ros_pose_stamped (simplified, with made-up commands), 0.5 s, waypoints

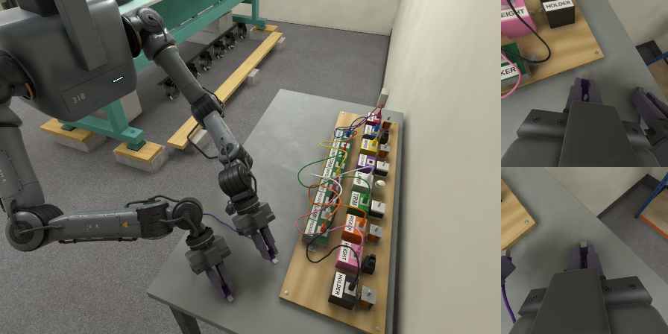R 674 -187 18, 66 -25 -71, -35 -94 0, 15. L 721 -55 47, 67 -24 -70, -34 -94 0, 15. Base. Camera 900 -408 734, -40 60 -69, 83 56 0
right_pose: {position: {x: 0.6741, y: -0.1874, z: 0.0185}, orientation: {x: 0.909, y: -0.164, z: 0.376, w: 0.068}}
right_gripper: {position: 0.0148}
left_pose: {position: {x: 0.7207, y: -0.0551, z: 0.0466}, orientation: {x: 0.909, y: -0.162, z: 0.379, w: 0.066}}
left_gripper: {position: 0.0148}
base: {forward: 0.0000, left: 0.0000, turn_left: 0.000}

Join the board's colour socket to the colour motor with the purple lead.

right_pose: {position: {x: 0.6754, y: -0.1961, z: 0.1530}, orientation: {x: 0.833, y: -0.306, z: 0.451, w: -0.092}}
right_gripper: {position: 0.0000}
left_pose: {position: {x: 0.7036, y: -0.0083, z: 0.1395}, orientation: {x: 0.887, y: 0.107, z: 0.427, w: 0.136}}
left_gripper: {position: 0.0000}
base: {forward: 0.0000, left: 0.0002, turn_left: 0.000}
